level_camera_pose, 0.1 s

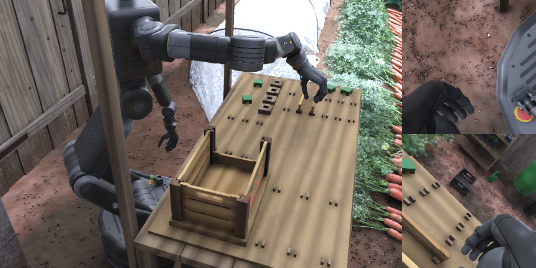R 395 709 1247, 0 100 -1, 98 0 -19, 17, tips 15 31 125, 21 63 126, 4 62 125, -13 63 122, -28 65 109. L -210 1261 1680, -61 76 -22, -72 -65 -24, 42, tips 15 -18 125, 21 -75 125, 4 -75 125, -12 -76 122, -27 -78 109. Base. Camera 1672, -1 57 82, 100 1 0
R599677562500600499598500481017t500500500i500500500m500500500r500500500l500500500 L448815670439576478428435476042t500500500i500500500m500500500r500500500l500500500 B500500500

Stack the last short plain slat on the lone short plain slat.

R605680574500600499598500481016 Lt500500499
